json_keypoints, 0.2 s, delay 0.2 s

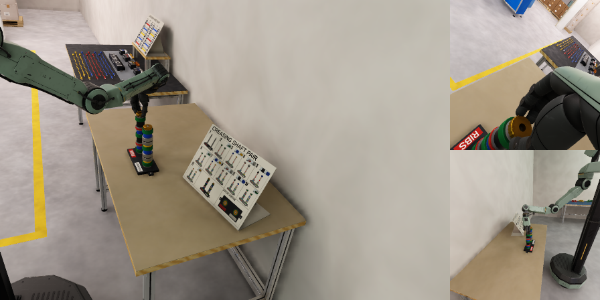R 496 527 248, 0 0 -100, -53 85 0, 32, tips 19 27 149, 31 78 150, 8 79 149, -13 52 67. Base. Camera 499 -971 947, 25 82 -51, 97 -22 13
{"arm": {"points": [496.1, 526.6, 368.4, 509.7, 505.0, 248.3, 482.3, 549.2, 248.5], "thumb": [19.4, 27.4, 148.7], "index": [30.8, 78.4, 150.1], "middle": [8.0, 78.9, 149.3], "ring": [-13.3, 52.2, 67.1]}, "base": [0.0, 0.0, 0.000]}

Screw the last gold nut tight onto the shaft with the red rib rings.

{"arm": {"points": [496.2, 527.0, 365.4, 501.4, 509.6, 245.3, 490.8, 545.3, 245.5], "thumb": [20.7, 44.5, 144.8], "index": [29.4, 68.9, 147.4], "middle": [7.3, 73.1, 147.4], "ring": [-13.3, 52.2, 67.2]}, "base": [-0.1, 0.0, 0.000]}
